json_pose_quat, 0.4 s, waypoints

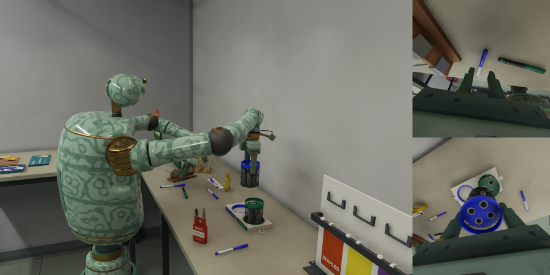R 580 -146 1091, -1 0 -100, -20 -98 0, 79. L 424 334 912, -50 6 -86, -12 -99 1, 31. Base. Camera -71 -1351 1540, 34 91 -23, 94 -35 1
{"right": {"position": [0.580, -0.146, 1.091], "rotation": [0.001, -0.995, 0.101, 0.005], "gripper": 0.079}, "left": {"position": [0.424, 0.334, 0.912], "rotation": [0.013, -0.964, 0.058, 0.260], "gripper": 0.031}, "base": [0.000, 0.000, 0.000]}

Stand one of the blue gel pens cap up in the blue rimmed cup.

{"right": {"position": [0.581, -0.126, 1.092], "rotation": [0.002, -0.994, 0.110, 0.005], "gripper": 0.075}, "left": {"position": [0.424, 0.333, 0.890], "rotation": [0.015, -0.964, 0.060, 0.259]}}
